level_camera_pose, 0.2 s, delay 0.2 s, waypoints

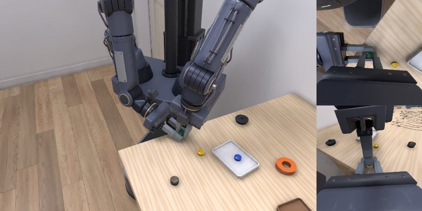R 54 587 597, 77 38 -52, -56 0 -83, 23. L 58 573 595, -18 98 12, 81 21 -55, 20. Camera 603, -2 61 79, 100 4 0
R514647399577538448444500417023 L514643399482598512581521445020

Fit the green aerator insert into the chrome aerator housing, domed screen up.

R514647399577537448444501417017 L514644399489599507582513444012
